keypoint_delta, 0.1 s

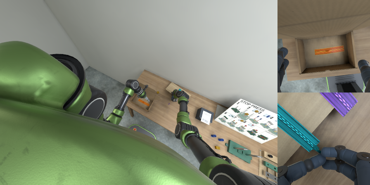R 373 953 390, 0 100 0, 9 0 -100, 0, tips 0 -5 129, 12 4 131, -12 3 130. L 38 789 352, 15 95 27, 73 8 -68, 126, tips 0 75 145, 12 -74 147, -12 -74 147. Base. Camera 981, 0 90 44, 100 0 0

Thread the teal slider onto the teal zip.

R501501501t500502499i500498498m500499499 L500500500t500500500i500500500m500500500 B500500500
